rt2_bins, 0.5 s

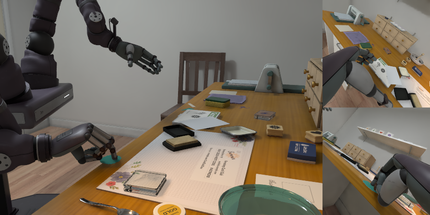R 461 -410 9, 75 24 -62, 59 19 79, 0, tips 22 46 89, 16 43 140, 7 35 80, -9 32 70, -22 31 63. L 527 -1 195, 46 -71 -53, -78 -61 13, 114, tips 15 24 137, 21 -109 141, 4 -109 141, -13 -110 136, -28 -111 118. Camera 585 -1088 307, 0 97 -24, 100 0 -1

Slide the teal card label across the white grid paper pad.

0 130 127 133 128 128 128 255 128 128 128 128 128 128 128 128 128 128 128 128 128 128 128 128 128 128 128 128 128 0 128 128 128 128 128 128 128 128 128 128 128 128 128 128 128
